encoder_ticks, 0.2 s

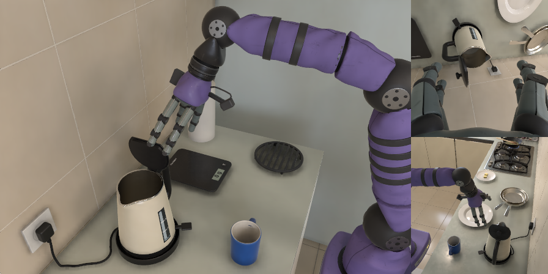R joints -19 9 -12 74 15 76 -87, 556 131 379, 33 26 -91, -10 97 24, 126, tips 18 -74 147, 18 74 147, -18 74 147, -18 -74 147. Torso joints 518. Camera 228 679 818, 34 -74 -58, -91 -41 -1
1828,2153,1906,2885,2217,2913,1063,126,18,-74,147,18,74,147,-18,74,147,-18,-74,147,518

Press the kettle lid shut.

1835,2172,1905,2870,2223,2911,1056,126,18,-74,147,18,74,147,-18,74,147,-18,-74,147,518
